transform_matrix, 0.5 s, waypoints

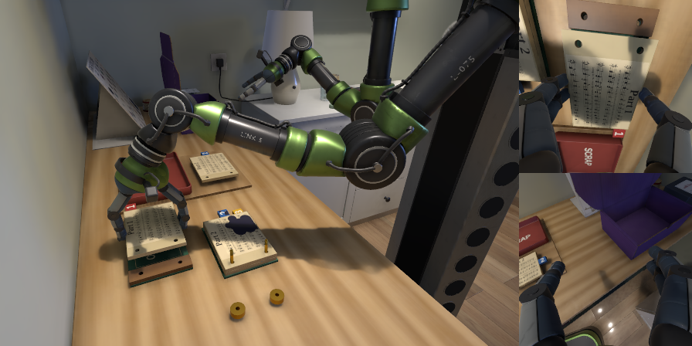R 416 -427 169, 78 -21 -59, -25 -97 1, 120, tips 0 -69 146, 12 68 147, -12 68 147. L 668 129 44, 0 0 -100, 97 26 0, 96, tips 0 56 146, 12 -57 147, -12 -57 147. Base. Camera 543 636 423, -15 -87 -47, -99 16 2
right matrix: 0.569 -0.255 0.782 0.416 -0.142 -0.967 -0.212 -0.427 0.810 0.009 -0.587 0.169; gripper: 0.120; thumb: 0.000 -0.069 0.146; index: 0.012 0.068 0.147; middle: -0.012 0.068 0.147
left matrix: -0.257 0.966 -0.004 0.668 0.966 0.257 0.003 0.129 0.004 -0.004 -1.000 0.044; gripper: 0.096; thumb: 0.000 0.056 0.146; index: 0.012 -0.057 0.147; middle: -0.012 -0.057 0.147
base: 0.000 0.000 0.000

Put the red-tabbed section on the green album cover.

right matrix: 0.571 -0.255 0.781 0.416 -0.144 -0.967 -0.211 -0.427 0.809 0.008 -0.588 0.169; gripper: 0.119; index: 0.012 0.068 0.146; middle: -0.012 0.068 0.146
left matrix: -0.257 0.967 0.000 0.668 0.967 0.257 0.001 0.129 0.001 0.000 -1.000 0.036; gripper: 0.081; thumb: 0.000 0.036 0.146; index: 0.012 -0.040 0.148; middle: -0.012 -0.040 0.148
